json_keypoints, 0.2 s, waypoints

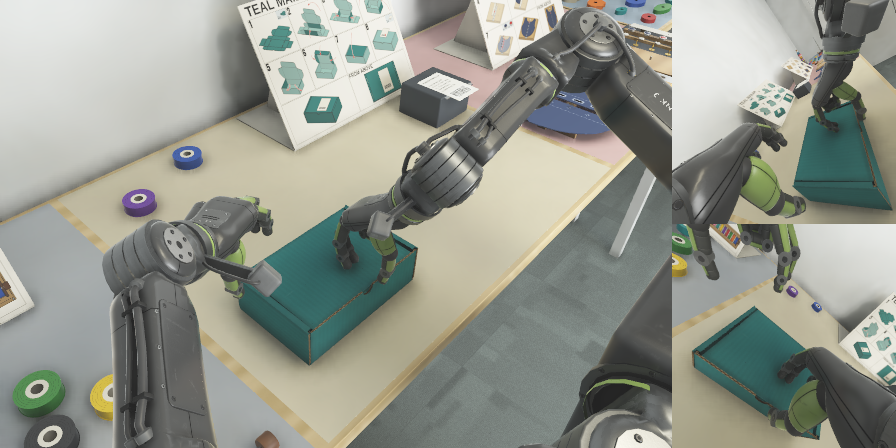R 427 66 84, -6 0 -100, 100 4 -6, 43, tips 15 18 124, 24 75 126, 7 76 125, -10 41 66, -22 39 60. L 502 214 153, 17 -33 -93, -43 82 -37, 76, tips 15 -1 125, 24 -92 125, 6 -93 125, -10 -41 66, -21 -39 59. Base. Camera 57 537 669, 52 -56 -65, -73 -68 2
{"right": {"points": [433.7, 65.6, 203.8, 395.5, 64.9, 85.8, 458.4, 67.3, 82.2], "thumb": [14.7, 17.7, 124.2], "index": [23.7, 75.3, 125.7], "middle": [6.5, 76.2, 125.4], "ring": [-10.0, 40.5, 66.1], "little": [-21.7, 39.3, 59.6]}, "left": {"points": [482.1, 253.8, 264.5, 481.4, 253.5, 135.2, 523.0, 174.6, 170.9], "thumb": [14.8, -1.3, 124.5], "index": [23.8, -92.1, 125.0], "middle": [6.2, -92.6, 125.1], "ring": [-9.9, -40.6, 65.6], "little": [-21.3, -39.4, 59.4]}, "base": [0.0, 0.0, 0.000]}

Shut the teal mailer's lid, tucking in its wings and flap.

{"right": {"points": [433.8, 70.3, 210.6, 391.6, 68.6, 93.2, 459.4, 72.4, 88.5], "thumb": [14.6, 17.5, 124.4], "index": [24.7, 82.0, 126.1], "middle": [6.6, 79.4, 126.6], "ring": [-10.4, 41.1, 65.4], "little": [-21.2, 39.3, 59.1]}, "left": {"points": [483.9, 254.2, 263.5, 483.0, 253.9, 134.2, 524.7, 174.9, 169.9], "thumb": [14.6, -1.0, 123.8], "index": [23.8, -92.3, 125.0], "middle": [6.2, -92.7, 125.1], "ring": [-9.9, -40.6, 65.7], "little": [-20.8, -39.4, 59.0]}}
